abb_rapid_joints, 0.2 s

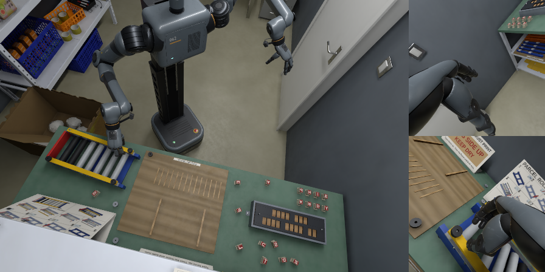R joints -40 32 19 132 23 -64 32, 335 -494 141, 0 0 -100, 87 -50 0, 34, tips 17 22 124, 26 72 125, 6 72 125, -13 40 66. L joints 86 138 -96 128 -100 49 -139, 398 443 323, 0 0 -100, -90 -43 0, 96, tips 17 13 122, 29 -106 123, 6 -107 125, -18 -107 121. Torso joints 799. Base. Camera 855 -434 1178, -32 30 -90, 54 84 9
T_ROB_R: MoveAbsJ [-40.3,32.1,19.2,132.4,22.6,-63.7,31.7], vmax, fine, tool0;
T_ROB_R: g_MoveTo 33.6;
T_ROB_R: Set_thumb [16.7,21.7,123.6];
T_ROB_R: Set_index [25.8,71.5,124.6];
T_ROB_R: Set_middle [5.6,72.0,125.1];
T_ROB_R: Set_ring [-13.1,40.1,66.4];
T_ROB_L: MoveAbsJ [86.4,138.3,-95.6,128.3,-100.1,49.5,-139.2], vmax, fine, tool0;
T_ROB_L: g_MoveTo 96.0;
T_ROB_L: Set_thumb [16.9,12.7,122.0];
T_ROB_L: Set_index [29.1,-106.0,123.5];
T_ROB_L: Set_middle [5.6,-106.9,124.6];
T_ROB_L: Set_ring [-18.0,-107.0,121.0];
Set_torso [798.8];
Set_base [0.0,0.0,0.0];

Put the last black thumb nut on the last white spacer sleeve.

T_ROB_R: MoveAbsJ [-38.6,33.6,12.4,134.9,19.6,-63.8,32.2], vmax, fine, tool0;
T_ROB_R: g_MoveTo 33.3;
T_ROB_R: Set_thumb [16.1,22.1,123.9];
T_ROB_R: Set_index [25.8,70.7,124.6];
T_ROB_R: Set_middle [5.6,72.6,125.1];
T_ROB_R: Set_ring [-13.2,40.1,66.5];
T_ROB_L: MoveAbsJ [86.4,138.3,-95.6,128.3,-100.1,49.4,-139.3], vmax, fine, tool0;
